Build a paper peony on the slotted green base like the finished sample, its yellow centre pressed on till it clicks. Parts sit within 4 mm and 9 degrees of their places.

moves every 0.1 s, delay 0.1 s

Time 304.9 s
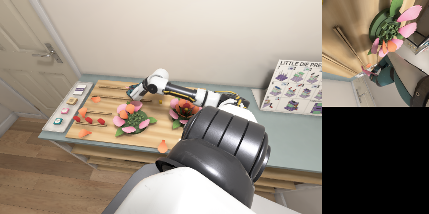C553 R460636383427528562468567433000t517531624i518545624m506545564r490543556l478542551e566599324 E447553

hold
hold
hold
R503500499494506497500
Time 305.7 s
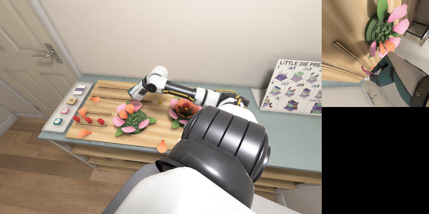C553 R465638384446549568459556428000t517531624i518545624m506545564r490543556l478542551e565598325 E447553

R516501496482524491500
R516501495483525491500
R516502495483526491500
R516503493483526491500
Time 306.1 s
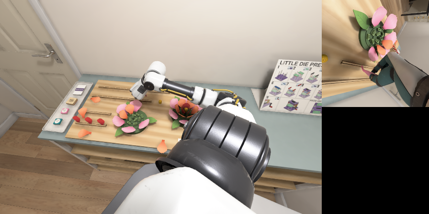C553 R473640382478571567441544433000t517531624i518545624m506545564r490543556l478542551e562600325 E447553

R516503491484526491500
R516503490484526491500
R516504490485526491500t500507498i500495498l500499500
R516504490485527491500
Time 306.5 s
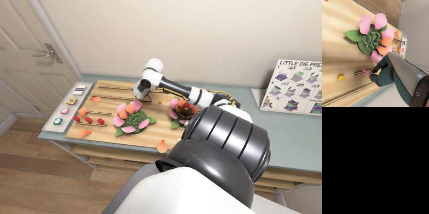C553 R481642378510586551424539449000t517531624i518545624m506545564r490543556l478542551e558602325 E447553

R515505490486527490500
R515505489486527490500
R515507489487527490500
R515509490487527489500
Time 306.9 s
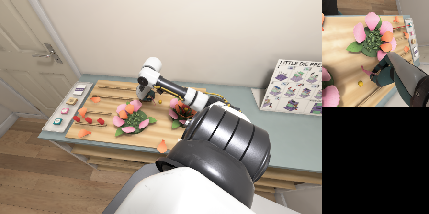C553 R489645373536590525414542472000t516532624i518545624m506545564r490543556l478541551e554605325 E447553

R514514490487527489500
R512523490489524490500
R510531491491519491500
R505531495495510495500
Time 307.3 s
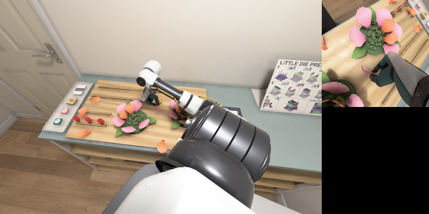C553 R495655368552585495415552493000t516532624i518545624m506545564r490543556l478541551e548611322 E447553

R501525498
R499514499
hold
R500499500
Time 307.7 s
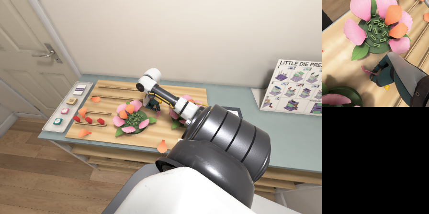C553 R496662368553584492415553495000t516532624i518545624m506545564r490543556l478541551e545614319 E447553

hold
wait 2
R500498499501500500500t501505499i501496499
Rt500502500i500499500
R500498499501499501500t500499500i500501500
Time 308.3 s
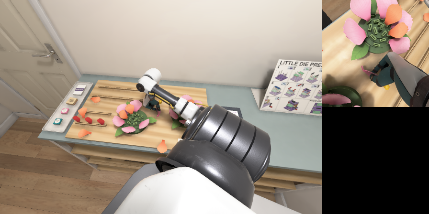C553 R496662368553584493415553495000t516531624i518545624m506545564r490543556l478541551e546614319 E447553

Rt500497500i499503501
R500498499500500500500t500495499i499504501
Rt500489500i498520501m500499505r500498503l500499502
R499497499t499494500i497519501m500499507r500499503l501498505
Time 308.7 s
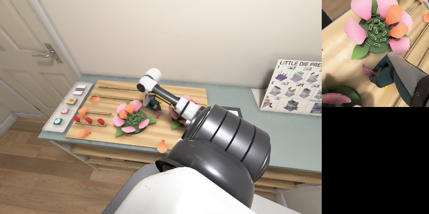C553 R496662368553585493415552495008t516525624i517552625m506544565r490542557l478541552e546614319 E447553

R499495499t499500500i498514500m500498505r500498506l500499504
R499491499t499505500m500499504r500499505l500500502
R500489499i500501500m500500502r500500504l500500502
R500486499m500500502r500500502
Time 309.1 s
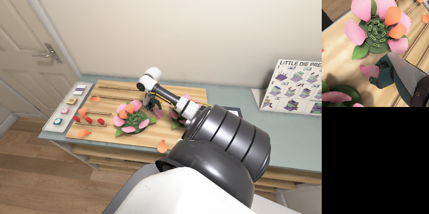C553 R496659368553585493415552495014t515526624i515566625m507543572r490541563l478540556e547613320 E447553

R500483499m500501502r500500502
R500474499l501500502
R499466499r500500502
R499460499
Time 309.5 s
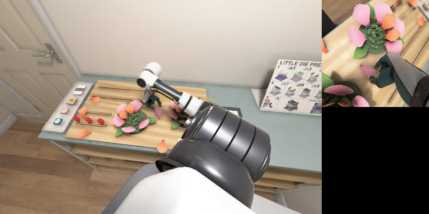C553 R496650368553585493415552495013t515527624i515567625m507543573r490541566l479539558e550608324 E447553

R499460499m500500501l500500501
R500473499
hold
R500498499
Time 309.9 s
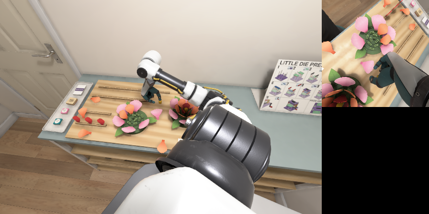C553 R496639368553585493415552495013t515527624i515567625m507543574r490541566l478539559e553601329 E447553

hold
hold
hold
hold
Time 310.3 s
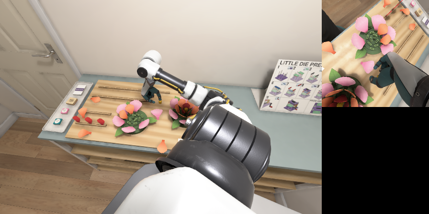C553 R496639368553585493415552495013t515527624i515567625m507543574r490541566l478539559e553601329 E447553

hold
hold
hold
hold
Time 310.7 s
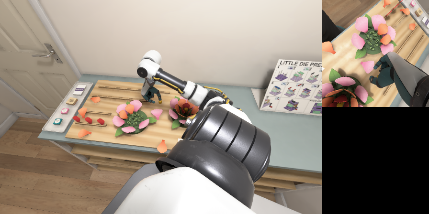C553 R496639368553585493415552495013t515527624i515567625m507543574r490541566l478539559e553601329 E447553

hold
R497503502493499506500t500493500i500507500
R496508505486499512500t500482500i500518500
R497512506482499517500t500482500i500518500
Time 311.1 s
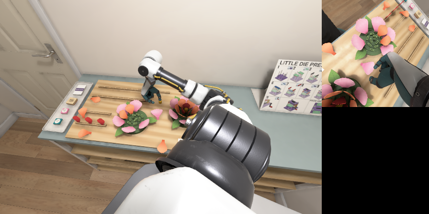C553 R495641369546588486411545489025t515519624i515575626m507543574r490541566l478539559e554599331 E447553

R498513505480500520500
R499513503480501523500
R501514501481503524500
R503521499484504522500
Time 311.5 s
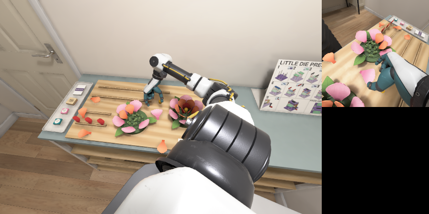C553 R494648369519590460402512482042t515507624i515586625m507543574r490541566l478539559e556594333 E447553

R503527498488504519500
R502527497493502512500
R500523497
R499513498
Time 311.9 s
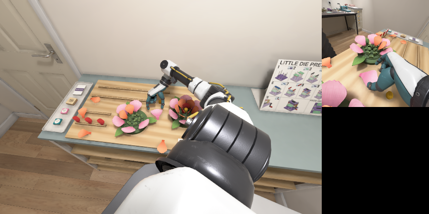C553 R494658369500586449401492485043t515507624i515586625m507543574r490541566l478539559e552599331 E447553

R499504499
hold
hold
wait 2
R501498499
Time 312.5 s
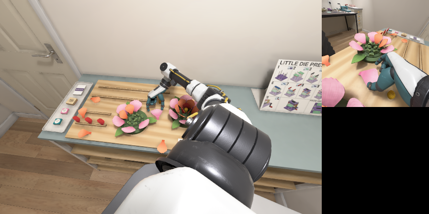C553 R494660369501586450401492485043t515507624i515586625m507543574r490541566l478539559e551600331 E447553

hold
hold
hold
R499499498500501499500
R499501497500501498500
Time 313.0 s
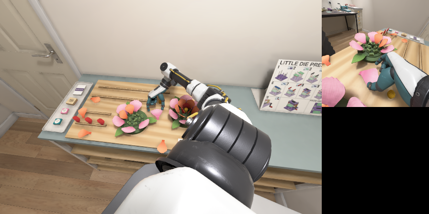C553 R494660369501586450401493486043t515507624i515586625m507543574r490541566l478539559e552600331 E447553

R499504498
R499507498
R499507499
R500506499
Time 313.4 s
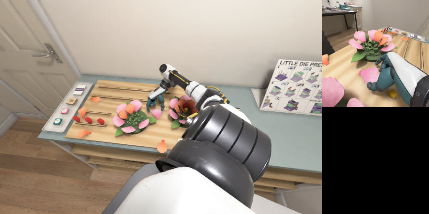C553 R494663369502586449401494486043t515507624i515586625m507543574r490541566l478539559e550601330 E447553

R500503499
hold
hold
Rt499507500i500495500
hold
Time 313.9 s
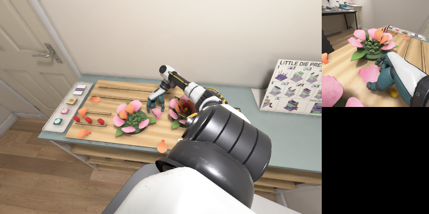C553 R494664369502586450401495486043t516507624i515586625m507543574r490541566l478539559e549602330 E447553

Ri500495500
Ri500495500
Rt499504500i500495500
Ri500495500
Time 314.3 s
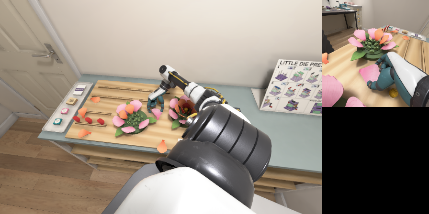C553 R494664369502586450401495486035t516511624i515579625m507543574r490541566l478539559e549602330 E447553

Rt499505500i500495500
Ri500495500
Rt499505500i500495500
Ri500495500
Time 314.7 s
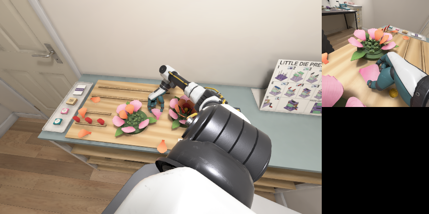C553 R494664369502586450401495486030t517513624i515572625m507543574r490541566l478539559e549602330 E447553

Rt499505500i500495500
Rt498506500i500500499
Ri500501500
hold
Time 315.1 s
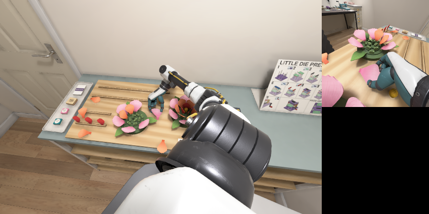C553 R494664369503586450401495486029t517514625i515571625m507543574r490541566l478539559e549602330 E447553

Rt498507499
Rt498507500
hold
hold
Rt498507500
Rt498508499
hold
hold
Rt498507499
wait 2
Rt499508499i501493499m500500499r500500499
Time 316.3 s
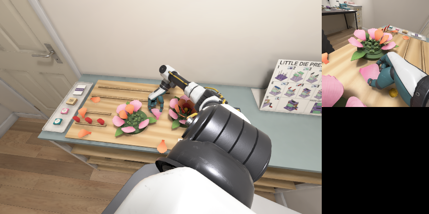C553 R494664369503586450401495486026t517517625i515572626m507543574r490541566l478539559e549602330 E447553

Rt499514497i502486497m500500497r500500497l501500498
Rt499520496i502482495
Rm500500497r500500497l501500497
R500500498t498515497i501487497m500500497r500500497
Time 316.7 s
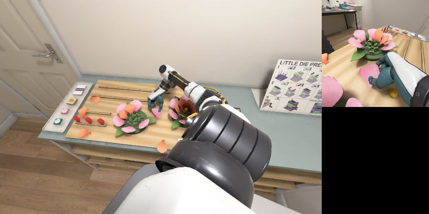C553 R494663369503586450401495486011t518527623i516562623m507543571r490541563l479539557e549602331 E447553

Rt498512497m500500497r500500497l500500498
Rt498512497i501489497m500500497r500500497l500500498
R501501499t498511497i502488497m500500497r500500497l500501498
R501499498
